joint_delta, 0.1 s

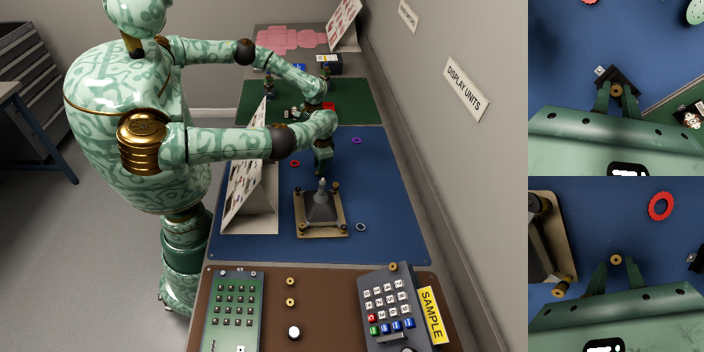R joints 80 -1 -107 46 -112 81 24, 543 -22 44, 0 0 -100, -3 100 0, 33. L joints 84 17 -107 54 117 -81 -101, 572 166 58, -1 0 -100, -31 95 0, 21. Torso joints 418. Base. Camera 215 -793 848, 11 69 -71, 98 -20 -5

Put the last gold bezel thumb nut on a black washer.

R498501499501500498494500 L500500500500500500500491
